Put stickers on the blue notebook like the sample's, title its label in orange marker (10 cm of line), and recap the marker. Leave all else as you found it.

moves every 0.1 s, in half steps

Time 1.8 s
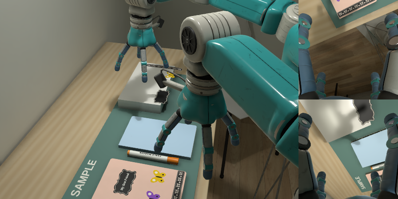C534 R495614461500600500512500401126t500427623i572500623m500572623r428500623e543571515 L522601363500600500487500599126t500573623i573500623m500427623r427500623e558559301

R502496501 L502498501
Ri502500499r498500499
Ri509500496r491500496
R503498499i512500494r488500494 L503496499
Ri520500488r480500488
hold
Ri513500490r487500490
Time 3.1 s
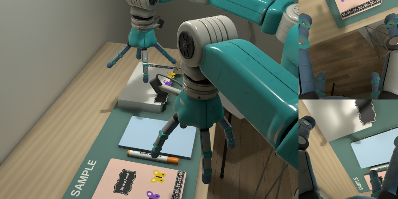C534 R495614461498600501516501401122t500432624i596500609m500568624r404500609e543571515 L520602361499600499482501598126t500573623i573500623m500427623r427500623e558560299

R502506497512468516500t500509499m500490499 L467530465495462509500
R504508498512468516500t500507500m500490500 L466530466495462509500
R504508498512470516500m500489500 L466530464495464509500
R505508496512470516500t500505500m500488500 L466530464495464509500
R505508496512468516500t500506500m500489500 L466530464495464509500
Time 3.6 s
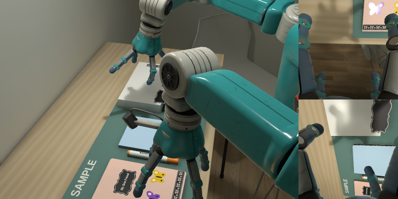C534 R495617460479597509544518412091t500445623i596500609m500550623r404500609e544571516 L510612350492599492447502585126t500573623i573500623m500427623r427500623e558563297

R504508498512468516500t500507500m500489500 L467530465495464509500
R504506498512470516500t500508500m500488500 L467530465495462509500
R504506498512470516500t500508500m500488500 L465530465495462509500
R504508498512470516500t500508500m500488500 L466530466495464509500
R504510498512470516500t500509500m500487500 L476522474496474507500
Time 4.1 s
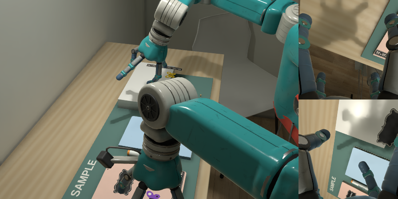C534 R495620459462592511564535431064t500457623i596500609m500534624r404500609e546572519 L500621340489598484421501561126t500573623i573500623m500427623r427500623e557567297

R504508498512470516500t500512500m500487500 L491508488498488503500
R504508498512468516500t500512500m500487500
R505508499512468516500t500512500m500494500e513498514
R504508498512470516500t500513500m500493500
R504508498512470516500t500513500
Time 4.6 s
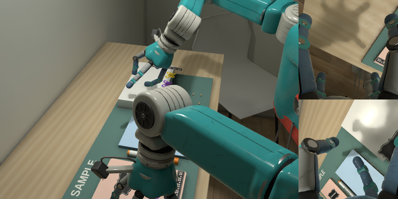C534 R495622459447584508573550454035t500472623i596500609m500520624r404500609e549573523 L498622338488598483418500557126t500573623i573500623m500427623r427500623e557568297

R504510498512470516500t500504499m500496498
R503508499512470516500t500510495i499500501m500482491r501500501
R503506499512468516500t500504500i500500499m500499500r500500499
R504508498512468516500t500511496i499500501m500486494r501500501
R504508498512470516500t500518490i497500502m500478484r503500502
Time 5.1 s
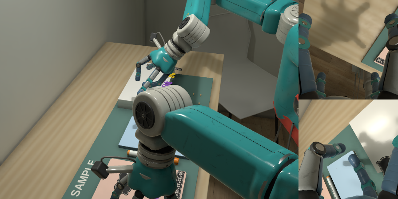C534 R495625458433574499573567485011t500486622i595500610m500510621r405500610e552575527 L498622338488598483418500557126t500573623i573500623m500427623r427500623e557568297

R504508498512470516500t500499501i503500498m500506502r497500498
R503508499512470516500i502500498r498500498
R503510499512468516500t500492505
R503506499509476512500
hold
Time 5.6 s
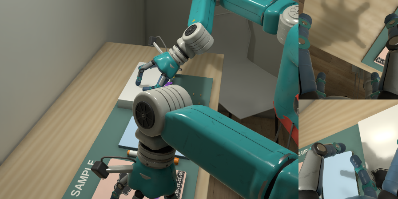C534 R495628457425565487564576510015t500485623i596500609m500514622r404500609e557577531 L498622338488598483418500557126t500573623i573500623m500427623r427500623e557568297

hold
hold
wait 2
R502496501
R502494501 L502496501
R502494501 L503494502
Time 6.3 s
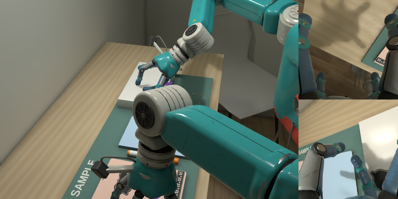C534 R495628457425564486563577512018t500484623i596500609m500515623r404500609e557576532 L499622339488598483418500557126t500573623i573500623m500427623r427500623e557568297

hold
hold
hold
B500500496
B500500485
B499500468
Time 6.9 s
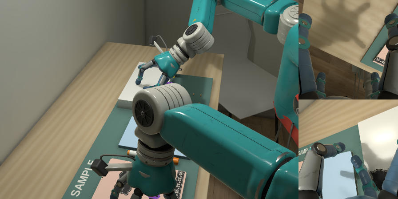C534 R496628459425564487563576511018t500484623i596500609m500515623r404500609e559576532 L498622340488598483418500558126t500573623i573500623m500427623r427500623e555568298

R505496503 B499499453
R504498505 L501496503 B499498443
B499496435
L499500502 B499494429
B499491429
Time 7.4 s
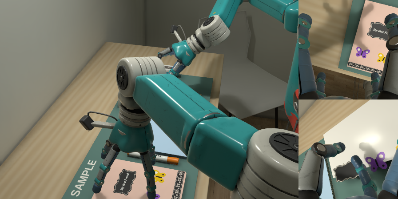C534 R511628484424564504564577497018t500484623i596500609m500515623r404500609e589576542 L487622368485598486433500574126t500573623i573500623m500427623r427500623e534568314

R502496501 B498489435
L500498500 B498486441
B498484450
R498498499 B498482465
L499498497 B498480479
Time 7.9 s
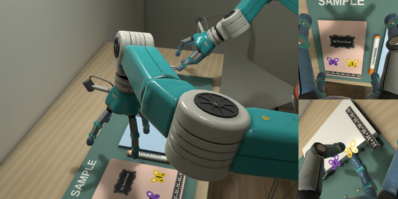C534 R528628503426564518562577485018t500484623i596500609m500515623r404500609e617576545 L483622393482598489448500585126t500573623i573500623m500427623r427500623e518568332

hold
R504496498
L504496498
hold
R500498500
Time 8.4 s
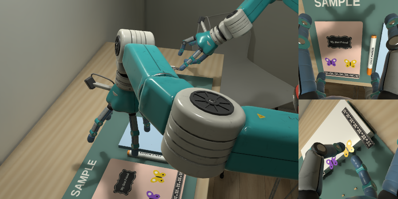C534 R531628504426564520562577483018t500484623i596500609m500515623r404500609e619576544 L483622395482598490450500587126t500573623i573500623m500427623r427500623e517568333

hold
hold
hold
hold
R514522508502500508500 L534520481509500501500 B500500500
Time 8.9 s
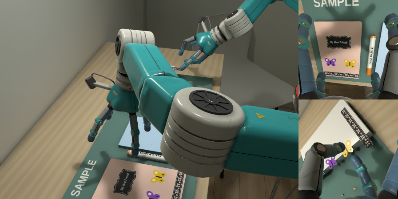C534 R531628504426564520562577483018t500484623i596500609m500515623r404500609e620576544 L483622396482598490450500587126t500573623i573500623m500427623r427500623e517568333

R526548515503498518500 L567544460516498500500
R535558516506498522500 L584552452519498499500
R527554513506496522500 L574548453520498498500
R507542511504496514500 L545532471
R496526507 L519508488
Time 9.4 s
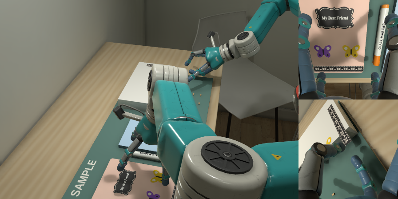C534 R537641509417551521549586488018t500484623i596500609m500515623r404500609e628587547 L500634386482598504450487585126t500573623i573500623m500427623r427500623e520573313

R494512503501500503500
hold
hold
hold
R503496502
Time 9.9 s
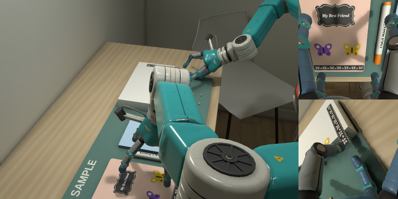C534 R536643509416550521548587488018t500484623i596500609m500515623r404500609e626589547 L500634386482598504449488585126t500573623i573500623m500427623r427500623e520573313

L499498502
R497498501
R491498504 L502496501
R483498506
R480498507
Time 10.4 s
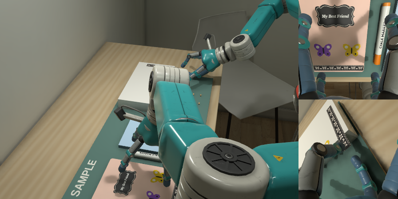C534 R534643510416550521549587488018t500484623i596500609m500515623r404500609e625589546 L500634386483598504449488585126t500573623i573500623m500427623r427500623e520573313

R480498507
R481500505
R486500504
R495498501500502500500
hold
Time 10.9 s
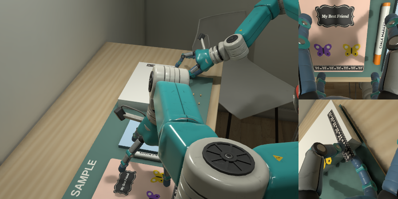C534 R529644511416550521548587488018t500484623i596500609m500515623r404500609e623589546 L500634386483598504449488585126t500573623i573500623m500427623r427500623e520573313

hold
Rt500505500m500496501
hold
Rt500505500m500495500
Rt500505500m500494500
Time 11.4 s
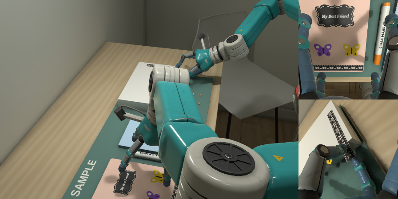C534 R529644511416550521548587488011t500489623i596500609m500512624r404500609e623589546 L500634386483598504449488585126t500573623i573500623m500427623r427500623e520573313

Rt500505500m500494500
Rt500505500m500494500
Rt500505500m500494500
Rt500504498m500493497
Rt500509494i497500503m500485491r503500503
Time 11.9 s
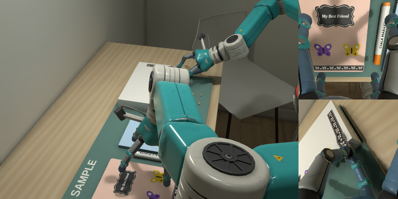C534 R529644511416550521548587488000t500494624i596500609m500506624r404500609e623589546 L500634386483598504449488585126t500573623i573500623m500427623r427500623e520573313

Rt500515490i495500504m500478484r505500504
Rt500515489m500479484
Rt500515490i495500504r505500504
Ri495500504r505500504
Ri494500504r506500504
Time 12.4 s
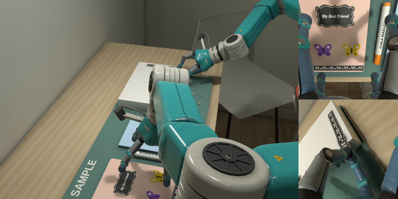C534 R529643511416550521548587488000t500495622i590500614m500504622r410500614e623589546 L500634386483598504449488585126t500573623i573500623m500427623r427500623e520573313

hold
R500492500i494500504r506500504
R495482501499500497500i494500503r506500503
R485468505497500489500
R474454508494500478500i495500502m500480486r505500502
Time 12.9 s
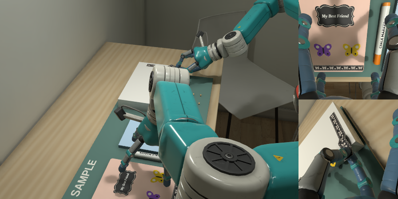C534 R527641512418553521552585487000t500495622i581500619m500504622r419500619e622586546 L500634386483598504449488585126t500573623i573500623m500427623r427500623e520573313

R469446510494500471500i495500502r505500502
R467446509493500468500
R467446509493500468500
R466446510491500467500
R467446509491500467500
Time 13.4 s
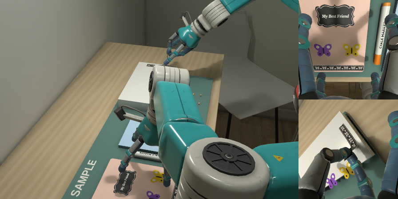C534 R518627514436575517573566482000t500495622i576500621m500504622r424500621e613573542 L500634386482598504449488585126t500573623i573500623m500427623r427500623e520573313

R465446508490500469500
R466448506490500469500
R468446507491500467500
R474450497492504470500
R486460480494514478500
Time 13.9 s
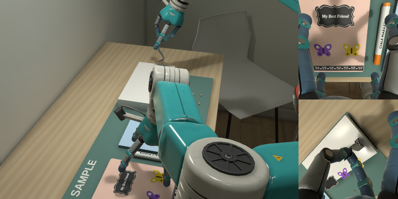C534 R510614515461592510589540476000t500496622i576500621m500504622r424500621e599566534 L500634386482598504449488585126t500573623i573500623m500427623r427500623e520573313

R500474465496524486500e464478470
R511484453497532494500e478480478
R520492442497536498500e483480481
R524496440498538499500
R525496438498540499500
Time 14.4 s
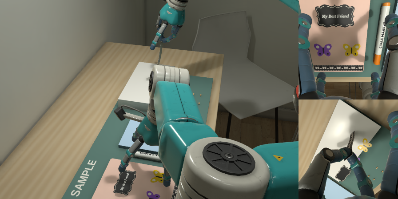C534 R512611504471595515582533453000t500496622i576500621m500504622r424500621e592560527 L500634386482598504449488585126t500573623i573500623m500427623r427500623e520573313

R522494439498540499500
R522494439498538499500
R524496440497538498500
R524494440497538498500
R522494439497538498500
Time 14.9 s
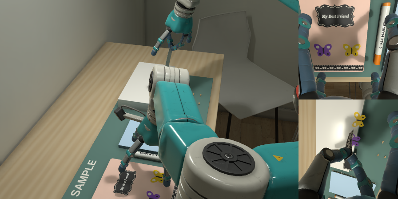C534 R518610488479595522560530426000t500496622i576500621m500504622r424500621e586557520 L500634386483598504449488585126t500573623i573500623m500427623r427500623e520573313

R522494439498538499500
R522494439498538499500
R524496440498538499500e475486460
R524496440497540498500e476484458
R522494439497538498500
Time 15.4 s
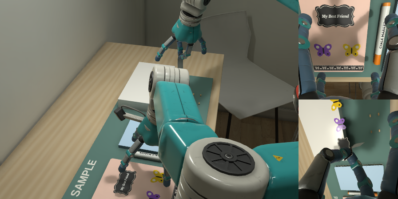C534 R525610470490596526527528408000t500496622i576500621m500504622r424500621e579554510 L500634386483598504449488585126t500573623i573500623m500427623r427500623e520573313

R522494439498538499500
R524496440498538499500
R524494440497538498500
R521496440497538498500
R519498444498538499500
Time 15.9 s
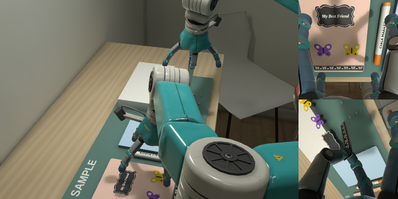C534 R530609455500597525497525403000t500496622i576500621m500504622r424500621e573552499 L500634386483598504449488585126t500573623i573500623m500427623r427500623e520573313

R516502449498532499500
R513510454498522499500
R507520460498512499500
R499528467e487510471
R497524477
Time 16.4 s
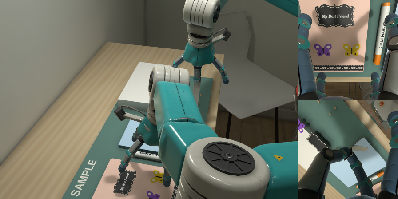C534 R533614442507597523476524406000t500496622i576500621m500504622r424500621e569554490 L500634386483598504449488585126t500573623i573500623m500427623r427500623e520573313

R499510490499500502500
R501500498
hold
hold
R502512497 L483502537
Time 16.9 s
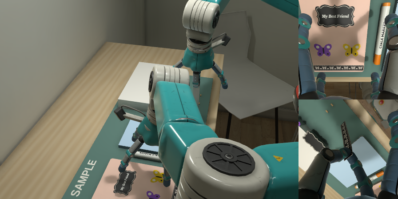C534 R533615441506597523476524406000t500496622i576500621m500504622r424500621e569554489 L500634386483598504449488585126t500573623i573500623m500427623r427500623e520573313

R500528493 L465506572
R496528484 L457508589
R493516468 L458506587
R493504457 L459504585
R491500456 L459506585
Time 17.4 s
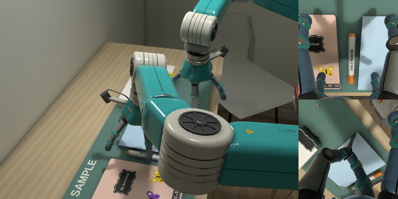C534 R531621435506597523476524406000t500496622i576500621m500504622r424500621e566558483 L490636406483599503449488585126t500573623i573500623m500427623r427500623e516577336

R490502457 L458508587
R491506460 L462510584
R493512464 L471512569
R494516466 L480514551
R494518471 L485518542
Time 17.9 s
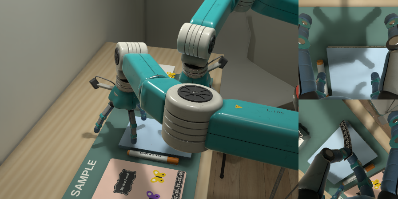C534 R529623425506597523476524406000t500496622i576500621m500504622r424500621e563562473 L480640427483599503449489585126t500573623i573500623m500427623r427500623e518582360

R495516476 L488518537
R498508487e498502483 L494510522
L499502506
hold
R503498499 L503496499502500501500
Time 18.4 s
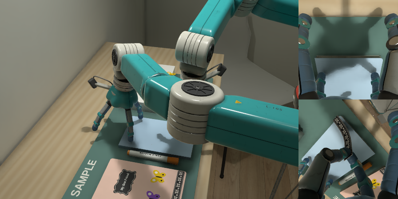C534 R528626421506597523476524406000t500496622i576500621m500504622r424500621e563563469 L478643433483598504449488585126t500573623i573500623m500427623r427500623e520585367

hold
hold
hold
hold
R499498490502500501500 L500502500
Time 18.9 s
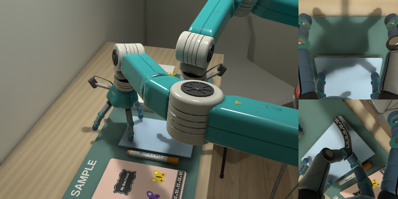C534 R528627421506597523476524406000t500496622i576500621m500504622r424500621e563563469 L478643433483598504449487585126t500573623i573500623m500427623r427500623e520585366

R498500480 L500506500
R499506481499500502500 L500508500
R499512490495500501500 L500506500
R500522496493500500500 L500506500
R500530496492500502500 L501506498
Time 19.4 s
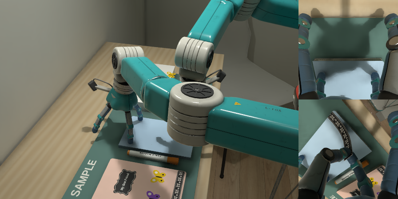C534 R527629418505598521476522405000t500496622i576500621m500504622r424500621e562566467 L478645433483598504449487585126t500573623i573500623m500427623r427500623e520586367

R500532488489500503500
R497532482486500504500
R496532479486500504500
R496534479486500504500 L501504498
R497534482486500504500
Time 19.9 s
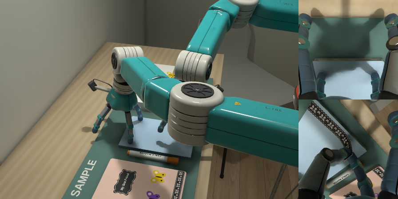C534 R526639413503599510476511404000t500496622i576500621m500504622r424500621e561572469 L478645433483598504449488585126t500573623i573500623m500427623r427500623e521586367

R499530486486500504500e496518507
R499524490489500503500
R500518493492500502500t500511493m500485490
R499512497t500504498m500495497
Rt500499500m500501500
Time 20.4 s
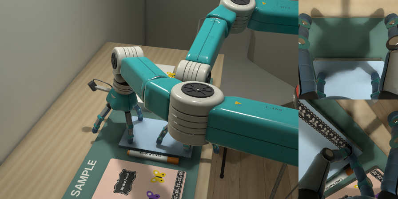C534 R525646410500600500476500403000t500495622i576500621m500504622r424500621e560576471 L478645433483599504449488585126t500573623i573500623m500427623r427500623e521586367

Rt500498500m500502500
Rt500497500m500503500 Lr501500500
Rt500496500m500504500
Rt500491500i509500495m500512500r491500495
Ri514500492m500513500r486500492 Lr501500501
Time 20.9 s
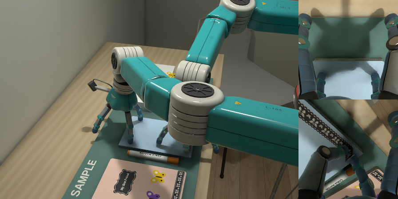C534 R525646410500600500476501403006t500490623i577500621m500509623r423500621e560576471 L478645433483599504449488585126t500573623i573500623m500427623r427500623e521586367

Rt500494500m500513500
Ri512500492m500510500r488500492
R501496498499500502500t500498501i509500494r491500494
Lr502500501
Ri504500497m500504501r496500497
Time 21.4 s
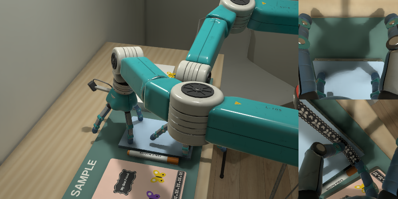C534 R525646410500600500476500403024t500483623i595500610m500520622r405500610e560576471 L478645433483599504449488585126t500573623i573500623m500427623r426500623e521586367

Rm500502502 Lm500501501
R502498497m500499502
R499498497m500495501
R499498497
R500498496498500499500m500496499 Lr503500501
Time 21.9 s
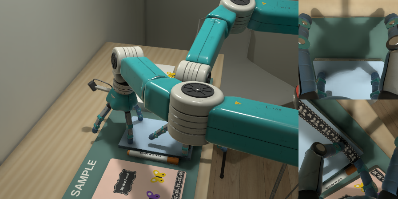C534 R525646410500600500475500403024t500483624i596500608m500520624r404500608e560576471 L478645433483599504449488585126t500573623i573500623m500427623r427500623e521586367

R500498493497500501500 Lm500501500
R499498490495500501500
R498498487495500501500
R498496487
R499496486497500501500
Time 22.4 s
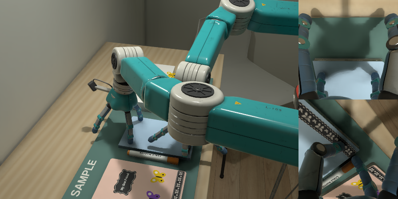C534 R524646407499600497475496403021t500483624i596500608m500517623r404500608e560577470 L478645433483599504449488585126t500573623i573500623m500427623r427500623e521586367

R499496490
R499498497497500501500
Lm500502500
Lr504500500
R502492501501498503500
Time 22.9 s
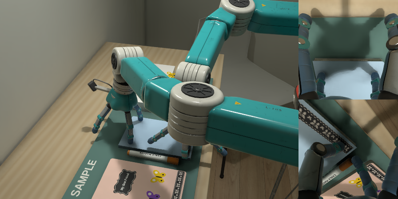C534 R524646406499600495476495403021t500483624i596500608m500517623r404500608e560578470 L478645433483599504449488585126t500573623i573500623m500427623r427500623e521586367

R506472513505486507500 L500496500m500502501r504500501
R510454527506472513500 L500488500
R515460541506466517500 L500480500
R520474553506466517500e513460556 L503476499m500499500r498500500
R521482559507468516500 L508476498m500499500
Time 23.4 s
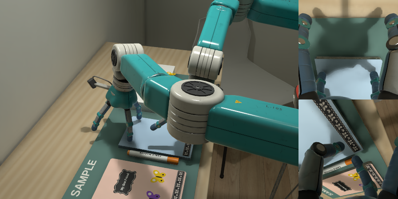C534 R526638414487599498499498400021t500483624i596500608m500517623r404500608e562569480 L478642433483598504449487585126t500573623i573500623m500428623r430500624e520584366

R521484559509468517500 L511478497
R521484559508466518500 L511478497r499500500
R521482559506466517500 L516480496
R523482560507466516500 L535486492496500500500
R521484559509466517500 L555494488493500500500
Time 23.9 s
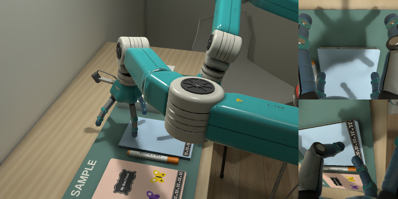C534 R531635429473596498527506404021t500483624i596500608m500517623r404500608e569562497 L481638432482598504449488585126t500573623i573500623m500427623r427500623e519581363

R521484559507468516500 L564496486493500500500
R521484559507468516500 L565498484491498499500
R521484559506466517500e549484563 L565498484491498499500
R521484559508466518500 L565498487491500499500
R520484558508468518500 L564496486491500499500
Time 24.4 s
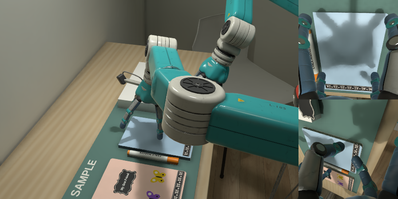C534 R536630447457590493556520420021t500483624i596500608m500517623r404500608e581558515 L499638428482598495449495586126t500573623i573500623m500427623r427500623e518578359

R520488558507468516500 L564496486493498500500
R515490557507466516500 L564500486494498499500
R513492554506466517500 L560504489494500499500e501490503
R510496543506466517500 L544516491
R508498530508468518500 L527526497
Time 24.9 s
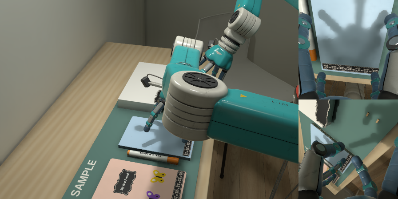C534 R540628461447583483574535442021t500483624i596500608m500517623r404500608e598559531 L515640425482598490448499586126t500573623i573500623m500427623r427500623e518576359

R506500525509468517500 L513528498498500499500
R504498525507466516500 L505522499
R505498526506466517500 L503510499
R504502525506466517500
R501502526506466517500 L501496498
